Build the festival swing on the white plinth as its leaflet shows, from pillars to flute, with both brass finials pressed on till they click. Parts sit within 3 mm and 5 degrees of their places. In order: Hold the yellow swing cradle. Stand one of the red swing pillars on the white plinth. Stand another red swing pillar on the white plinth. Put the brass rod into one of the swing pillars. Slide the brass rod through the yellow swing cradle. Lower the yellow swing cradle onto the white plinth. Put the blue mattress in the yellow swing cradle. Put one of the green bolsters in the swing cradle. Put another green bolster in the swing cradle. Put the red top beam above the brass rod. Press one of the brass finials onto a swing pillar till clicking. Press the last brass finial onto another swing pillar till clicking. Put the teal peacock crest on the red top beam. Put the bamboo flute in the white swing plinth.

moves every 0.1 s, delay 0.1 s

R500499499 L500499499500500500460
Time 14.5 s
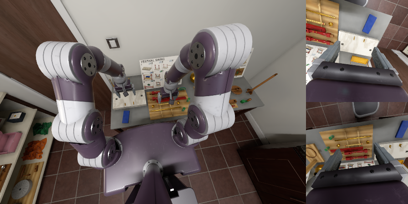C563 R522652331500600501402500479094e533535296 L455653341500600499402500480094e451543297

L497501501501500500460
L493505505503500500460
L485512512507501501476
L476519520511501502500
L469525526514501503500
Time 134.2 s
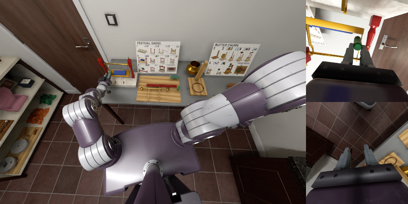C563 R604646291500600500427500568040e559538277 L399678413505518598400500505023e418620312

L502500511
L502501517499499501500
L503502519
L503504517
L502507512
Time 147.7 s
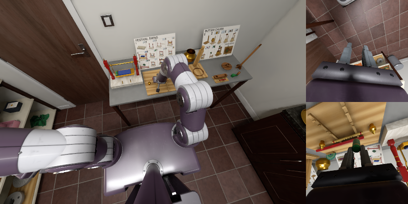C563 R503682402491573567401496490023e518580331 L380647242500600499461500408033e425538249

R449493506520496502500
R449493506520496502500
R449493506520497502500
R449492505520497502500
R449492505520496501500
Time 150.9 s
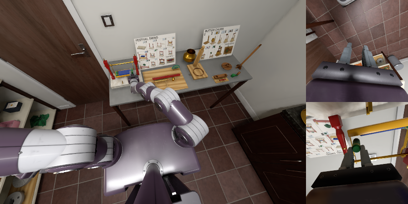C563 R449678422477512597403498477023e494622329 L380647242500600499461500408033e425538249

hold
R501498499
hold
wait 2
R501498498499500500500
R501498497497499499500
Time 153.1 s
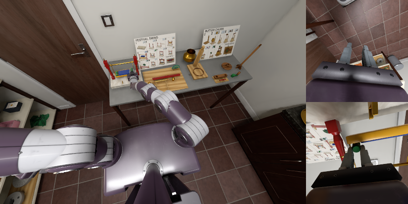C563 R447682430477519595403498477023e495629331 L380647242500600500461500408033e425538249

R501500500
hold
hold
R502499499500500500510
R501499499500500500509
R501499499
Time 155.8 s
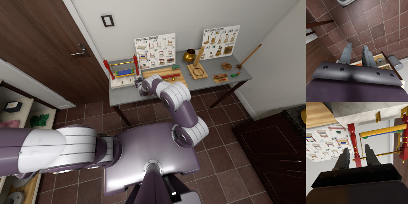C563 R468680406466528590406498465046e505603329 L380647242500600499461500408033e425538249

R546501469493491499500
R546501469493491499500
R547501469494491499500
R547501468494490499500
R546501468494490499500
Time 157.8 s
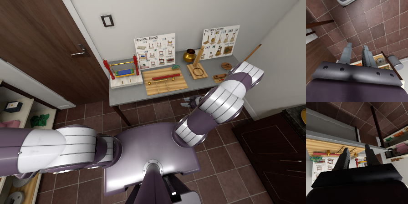C563 R566684341448579533447500415046e584572310 L380647242500600500461500408033e424538249

R550502469494490488500
R551502469494490487500
R550502468494490487500
R547501470494490488500
R542501474494491490500
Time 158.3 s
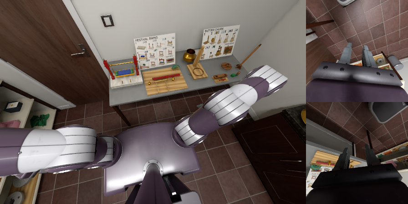C563 R591685325462591517462502407046e592569302 L380647242500600500461500408033e424538249

R532501481495493492500
R520501487497496494500
R510500494498498497500
hold
hold
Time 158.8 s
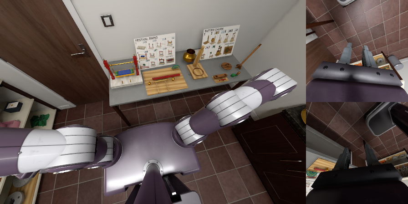C563 R601685319468594510469500405046e595568300 L380647242500600500461500408033e424538249

hold
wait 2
R499500501
R498500501
hold
hold
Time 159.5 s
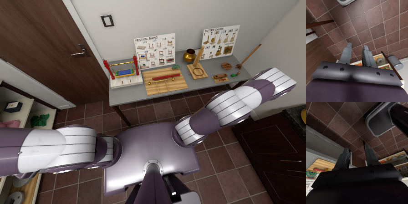C563 R600685320468594510469500405046e594568300 L380647242500600500461500408033e424538249

hold
B503499503
B511498511
B522495523
B534492535
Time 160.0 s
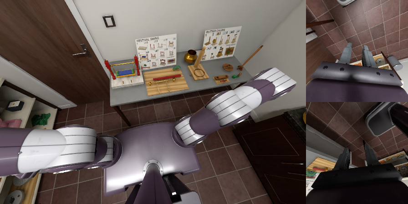C562 R600685321468594511469500405046e595568300 L380647243500600500461500408033e424538251

B544490546
B553489555
B560489562
B565488566
B567488569
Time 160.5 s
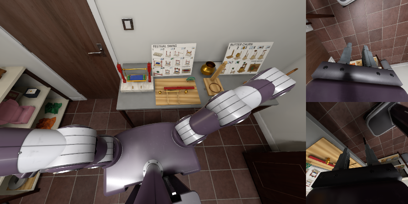C563 R600686320468594510469500405046e595568295 L380647243500600500461500408033e423538248

B567488569
B564488566
B558488560
B551489553
B542491543
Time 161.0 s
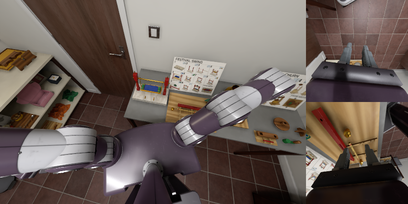C563 R600686319468594510469499405046e594568299 L380647242500600499461499408033e424538248

B531494533
B519496521
hold
hold
hold
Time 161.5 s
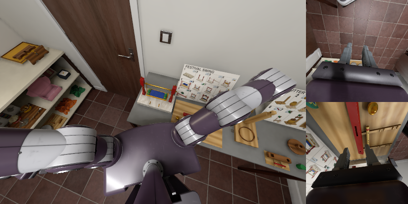C563 R601685319468594510469499405046e595568299 L380647242500600499461499408033e424538248

hold
hold
hold
R499503502
R499507501
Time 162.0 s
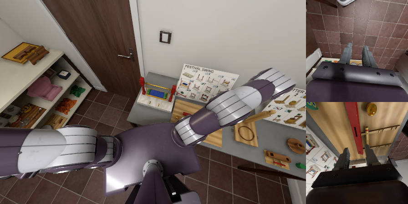C563 R601686320468594510469500405046e595569300 L380647242500600499461500408033e424538249

R498510500
R499512500
R499513500
R499513500
hold
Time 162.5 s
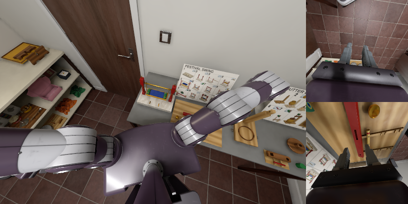C563 R600692320468594510469500405046e596573302 L380647242500600500461500408033e424538249

R500502500
hold
hold
R501505499
R501512498
R502519497500501500500
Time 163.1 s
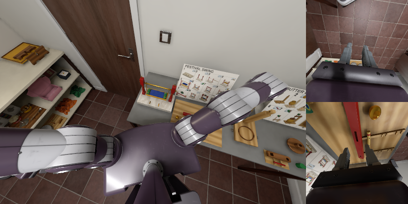C563 R600694320468594510469500405046e597575302 L380647242500600500461500408033e424538249

R502523497
R501523498
R500521500
R500519500
R500516500
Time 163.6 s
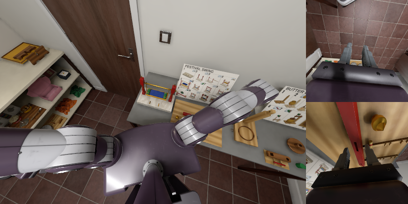C563 R601705319468594510468499405046e601585303 L380647242500600500461500408033e424538249

R500510502
R501505505
R502502507
R502500508
R502499509
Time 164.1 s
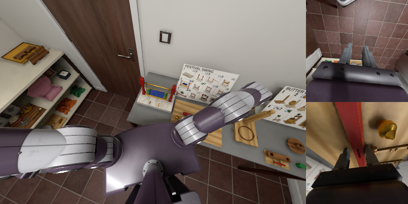C563 R602710321468594510468500405046e602591305 L380647242500600500461500408033e424538249

R502500508
R502500507
R502499506
R500500502
R499500497
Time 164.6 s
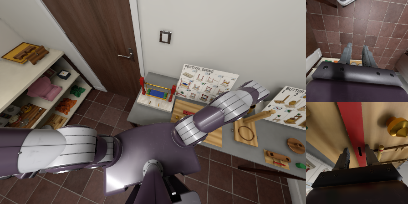C563 R603710325468594510468500405046e602591307 L380647242500600500461500408033e424538249

R498500495
R498500495
R498501496
hold
hold
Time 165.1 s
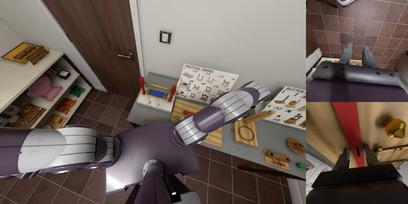C563 R603710323468594511468500405046e602591305 L380647242500600500461500408033e424538249

hold
R499500499500500500460
R499500499500500500460
R499501501500500500470
hold
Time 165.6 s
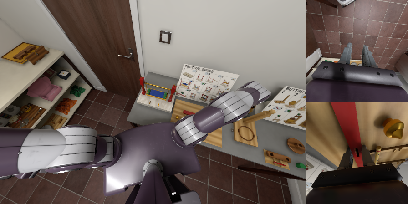C563 R603710323468594511468500405029e602591306 L380647243500600500461500408033e424538249

hold
hold
R500494500
R499486500
R496475501
R490467500
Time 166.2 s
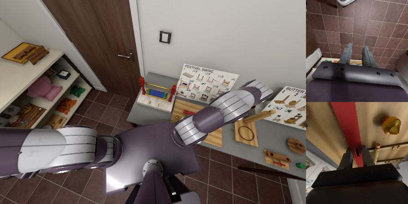C563 R602705323468594511468500405029e600586305 L380647242500600500461500408033e424538249

R482465500
R474466500
R467465500
R461462500
R458461502
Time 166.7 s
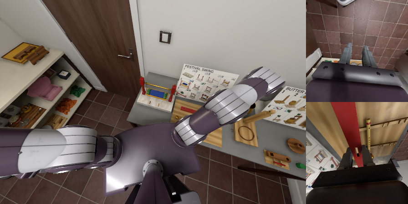C563 R590689323469594511468501405029e592571304 L380647242500600500461500408033e424538249

R456461505
R456462509500499502500
R457463512
R457464515
R458465517
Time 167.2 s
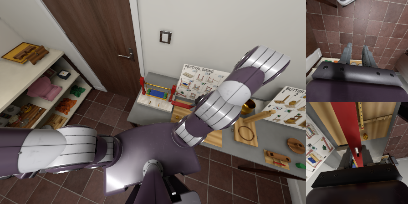C563 R566668328469594511468500405029e568549303 L380647242500600499461500408033e424538249

R458466518
R457466519500499502500
R457466521
R458466522
R459467523
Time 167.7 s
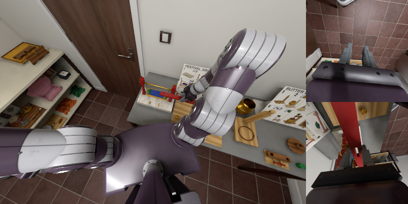C563 R544650338468594510469500405029e550537298 L380647242500600499461500408033e425538249

R459468525
R459469528
R460471530501499502500
R461473534
R463476537
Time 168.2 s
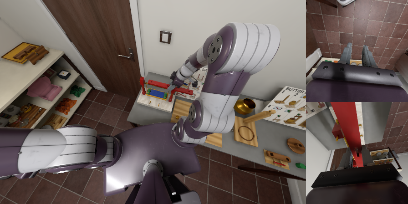C563 R525636350468594511469500405029e542534295 L380647242500600500461500408033e425538249

R466480537
R470486535
R477499528
R483512520
R491517511
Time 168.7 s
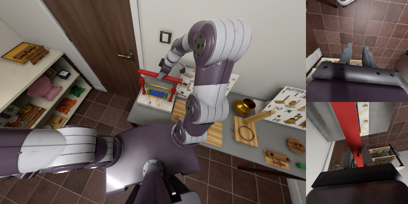C563 R510631366467594510470500405029e537536304 L380647242500600500461500408033e425538249

R497516504
R501509500
hold
hold
hold
hold
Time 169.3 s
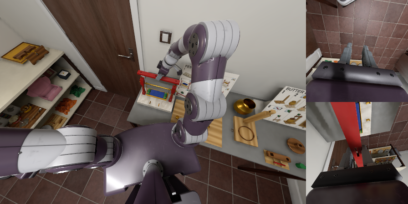C563 R508636368466594511470500405029e535539309 L380647242500600500461500408033e425538249

R501500500
R501502499
R501506498500500499500
R501509497
R501510498
R501507499
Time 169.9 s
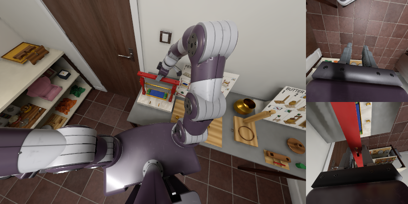C563 R508640368467594511470501405029e535540311 L380647242500600500461500408033e425538249

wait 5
R501499499
hold
hold
R501501500
R501503500501500499500
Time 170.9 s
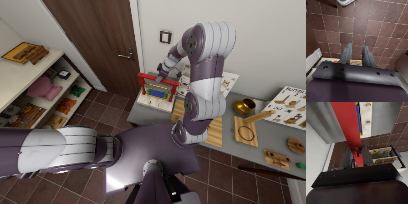C563 R508641367467594511470501405029e535540311 L380647242500600500461500408033e425538249

R501505499
R501505499
R501504499
hold
hold
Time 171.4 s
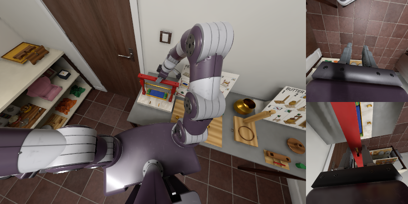C563 R508643367468594512470502405029e534541312 L380647242500600500461500408033e425538249

hold
R501501500
R501503500
R501505499
R501506499
R501506500
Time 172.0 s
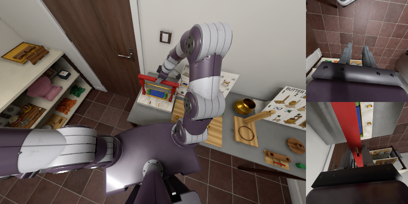C563 R508645367468594512470502405029e534542313 L380647242500600500461500408033e425538249

R501506500
R501505499
R501504499
hold
hold
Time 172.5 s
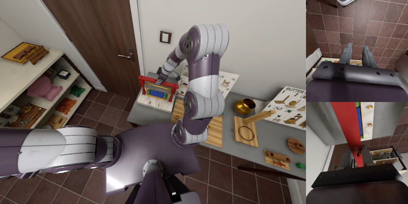C563 R508648367468594512470502405029e534543315 L380647242500600500461500408033e425538249

hold
R501500499500501500517 L503500504500502500488
R501499499 L505502510500505500500
R503493499e500500499 L509504519500510500500e501496506
R506486499e503495490 L513505527501514500500e502496508
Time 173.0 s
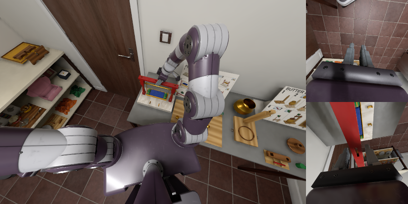C563 R508648367468594512469502405046e534543314 L381648245500600499456499410021e425537251

R512478499501502500500 L516507533501517500500e504498511
R517474499503504501500e505495489 L518508536501519501500e502497512
R522479503506508502500e510490480 L518508537501519501500
R526487507508511503500e511492483 L518508538501519500500
R529491509510514503500 L518508538502519500500
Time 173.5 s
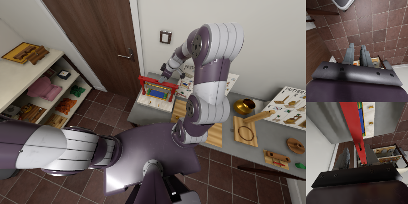C563 R515639368467593518463505407046e538539307 L389652261499600499433499426021e426537256

R532491510511515502500 L518508538502519500500
R536493508510517501500 L518508538502520500500
R540493507510517500500 L519508538502520500500
R543493506509518499500 L520508537502520499500
R546493504508518497500 L522508536502519499500
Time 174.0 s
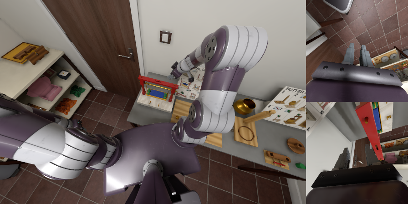C563 R534634373474585546437520425046e544537297 L399657282499600500410499456021e427539266

R549494502507518496500 L524508535502519500500
R550496499506519495500 L526508533501519500500
R551497495504519495500 L528509532501519499500
R551497490503519495500 L530509530502520499500
R551498485502520495500 L532508529502520499500
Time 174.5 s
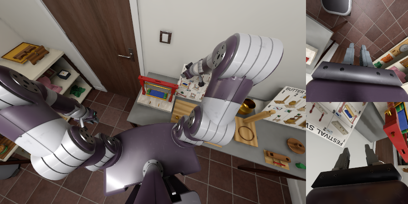C563 R560632373496580559418531452046e547538291 L411662299499600501401500489021e429541277

R551499481500520495500 L534508527502519499500
R550501476498519495500 L536508525502519499500
R548502473497519495500 L538508524501520499500
R545503468496520496500 L539508523501520499500
R542504465495520497500 L539508523501519499500
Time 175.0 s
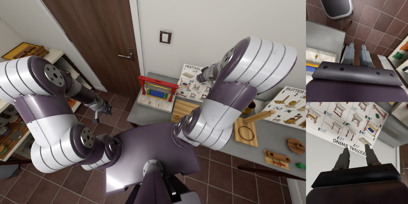C563 R585632362523580555409538482046e549536287 L429666312500600502403499525021e437545287

R538505462494520497500 L540508523502519498500
R534506459493519498500 L540508522501519498500
R530507456493519500500 L540508521501519499500
R526508454492519502500 L541508520501520499500
R521509453492519503500 L542508517501520498500
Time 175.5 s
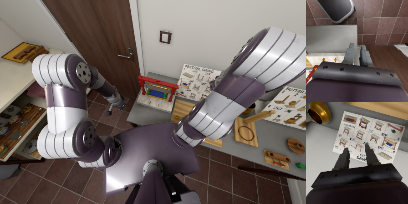C563 R604635341540584536408539510046e554532288 L449671324501600502417500556021e449550296

R517510452492518504500 L544508515501520498500
R511509453492517506500 L545508511501519498500
R506508453492517508500 L547508508501519498500
R501508455493517509500 L548508505501519498500
R498508457494516510500 L550507502501519499500
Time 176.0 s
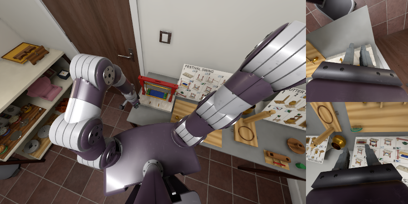C563 R611640317537592512411532533046e557531285 L472676330503600502441500581021e463556301

R495508461496515512500 L552508499501520499500
R494507466497515513500e508503493 L553508496501520498500
R492506470499515514500e508504493 L554508493500519498500
R490505475500514514500e509504494 L555508492500519498500e534512498
R490503479501513513500e511503495 L555508491500519498500
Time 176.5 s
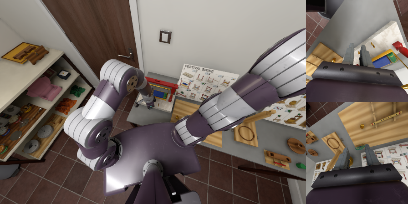C563 R608644299517599500418514556046e561531281 L499679329504600501472500596021e480562300

R491503482501511512500e512503496 L555508491500519498500
R493503487501508510500e511503497 L555508491500519498500
R495501492501505506500e507502498 L555508491500519498500
R497500496e504501499 L555508491500519498500
R498499498500501501500e502501500 L553508491500519498500
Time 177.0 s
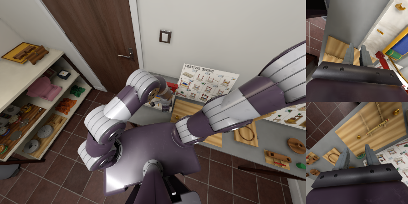C563 R605645292500600501426500568046e564532280 L527684325505600499506501600021e496571297

Re502501501 L546507492500516498500
L540508494500514499500
L532512495501511499500
L523518496501508498500
L513518498500505498500
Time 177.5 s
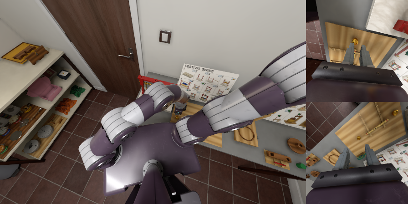C563 R604645292500600500427500568046e564532280 L548689321505600498531500595021e506584295

L504516499
L500509500
hold
hold
hold
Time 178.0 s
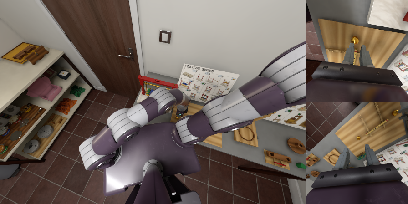C563 R605645292500600500427500568046e565532280 L551695321507600497534500594021e507588295

hold
L498500500
R498500500
R497499500
hold
R499499499
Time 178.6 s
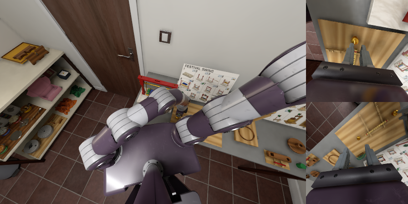C563 R604645292500600500427500568046e564532280 L551695321507600497534500594021e507588295

hold
L499500499
L498504497
L498510494
L499516494
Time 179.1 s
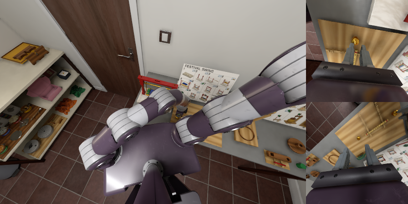C563 R604645292500600500427500568046e564532280 L550697320507600497534500594021e508589295

L499518495501499500500
L499517497
L500513499
L499508499
L498504499
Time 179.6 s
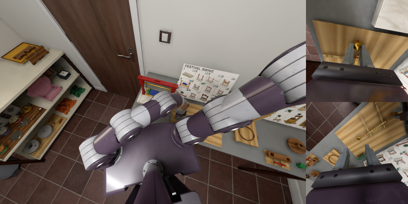C563 R604645292500600500427500568046e565532280 L551704319507600498533499594021e509594295

hold
hold
L498502499499500500479
L498500499
hold
hold
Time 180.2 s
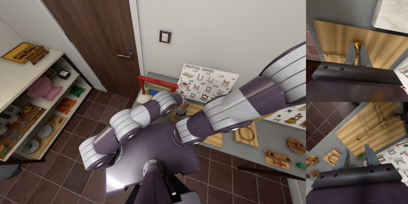C563 R604645292500600500427500568046e565532280 L551703319507600498533500594015e509594295

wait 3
L498498499
L498492499
L499483499
L499477499
L499479500
